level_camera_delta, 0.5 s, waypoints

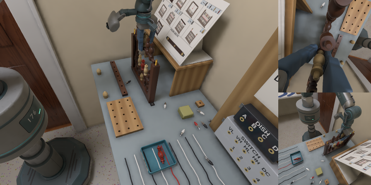R 30 431 692, 0 100 0, -94 0 -33, 23. Camera 690, 3 74 67, 100 -4 0

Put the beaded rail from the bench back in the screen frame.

R500552500500500500477
